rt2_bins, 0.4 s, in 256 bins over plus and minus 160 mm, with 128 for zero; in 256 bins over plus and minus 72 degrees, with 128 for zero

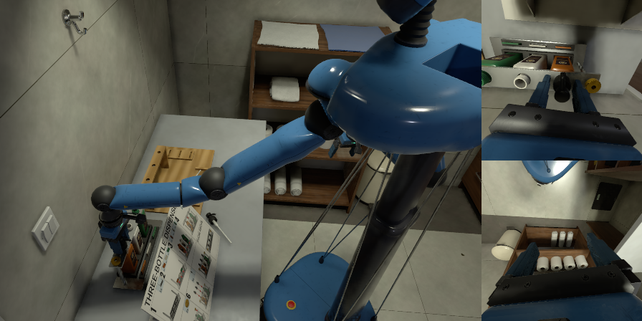R 250 -230 959, 24 -2 -97, 45 89 9, 94. L 402 743 987, 0 0 -100, -63 77 0, 44. Base. Camera -352 888 1979, 56 -49 -67, -64 -77 2

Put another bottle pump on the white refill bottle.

0 128 128 128 128 128 128 0 130 125 146 129 127 126 136 128 128 128
